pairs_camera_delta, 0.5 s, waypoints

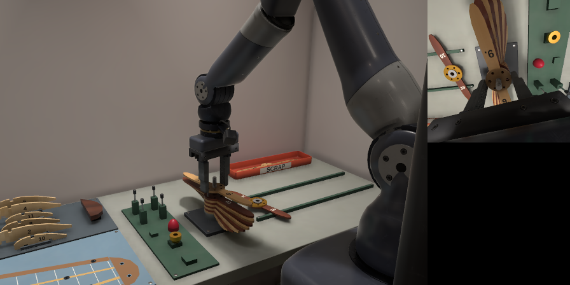R 2 96 951, 0 95 30, -77 19 -61, 48. Base. Camera 476, 0 -95 -30

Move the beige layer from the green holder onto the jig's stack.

position x=+1 y=+12 z=+3 rotation rx=+0.0 ry=-0.1 rz=+0.0 grip=-6 | base forward=+0 left=+0 turn_left=+0.0
